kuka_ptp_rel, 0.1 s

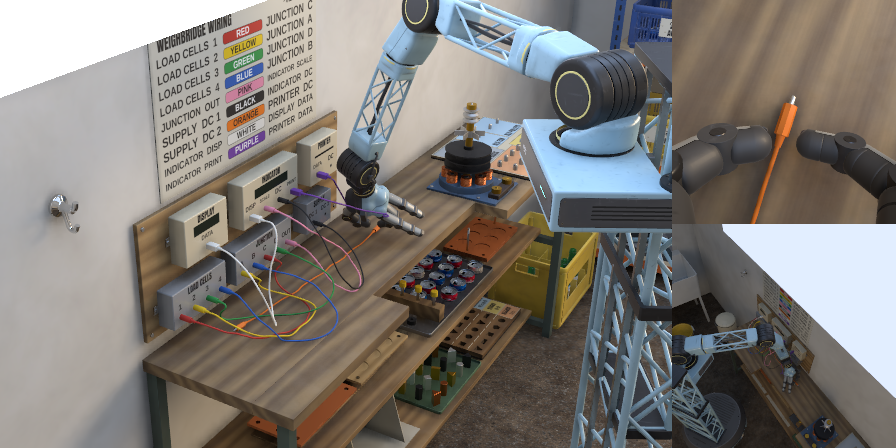R joints 57 80 12 85 79 -38 49, 452 -633 827, -18 -51 -84, -97 21 8, 17, tips 0 -21 158, 30 124 157, 0 19 160, -30 130 151. Torso joints 800. Base. Camera 538 1766 2041, 1 -89 -45, -100 -1 1

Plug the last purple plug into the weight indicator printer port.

PTP_REL {A1 -0.10, A2 0.56, A3 -0.02, A4 -0.68, A5 0.25, A6 -0.10, A7 -0.26}
GRIP(17.6)
